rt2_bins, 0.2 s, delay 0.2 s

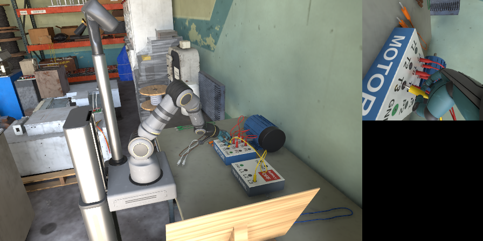R 530 155 88, 59 -45 -67, 64 77 5, 2, tips 15 28 90, 16 46 91, 6 38 52. Base. Camera 38 -936 764, 19 89 -41, 97 -23 -6

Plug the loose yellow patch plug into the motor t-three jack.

0 127 129 128 128 128 128 255 129 131 126 129 126 126 128 128 128 128 128 128
